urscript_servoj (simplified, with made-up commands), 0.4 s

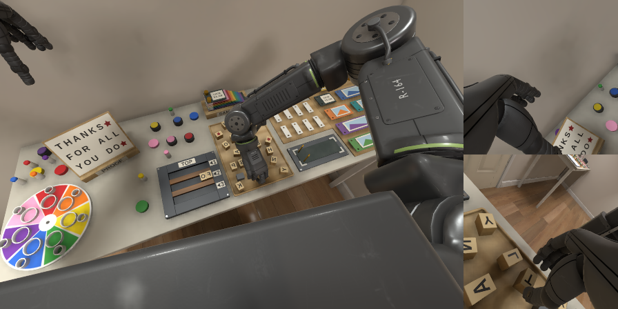R joints 96 26 -131 109 117 -72 -130, 322 -141 49, -1 0 -100, -96 -29 1, 31, tips 13 17 104, 20 62 105, 5 61 106, -8 34 55, -18 33 50. L joints 148 62 -125 117 91 -71 52, 482 260 393, 0 0 -100, -100 0 0, 81, tips 13 10 103, 18 -89 104, 3 -90 105, -11 -90 102, -24 -88 86. Torso joints 738. Base. Head -13 61. Camera 117 -13 590, 47 -10 -88, -22 -98 0
right: servoj([1.6725, 0.4503, -2.2847, 1.9001, 2.0501, -1.2625, -2.2762])
right: rq_move(155)
right: set_thumb([0.013, 0.017, 0.104])
right: set_index([0.020, 0.062, 0.105])
right: set_middle([0.005, 0.061, 0.106])
right: set_ring([-0.008, 0.034, 0.055])
right: set_little([-0.018, 0.033, 0.050])
left: servoj([2.5784, 1.0875, -2.1744, 2.0443, 1.5938, -1.2470, 0.9029])
left: rq_move(0)
left: set_thumb([0.013, 0.010, 0.103])
left: set_index([0.018, -0.089, 0.104])
left: set_middle([0.003, -0.090, 0.105])
left: set_ring([-0.011, -0.090, 0.102])
left: set_little([-0.024, -0.088, 0.086])
set_torso([0.738])
set_base([0.000, 0.000, 0.0000])
set_head([-0.2183, 1.0698])

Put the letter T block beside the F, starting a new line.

right: servoj([1.6580, 0.4460, -2.2886, 1.8941, 2.0392, -1.2537, -2.2732])
right: set_index([0.020, 0.061, 0.105])
right: set_ring([-0.008, 0.035, 0.055])
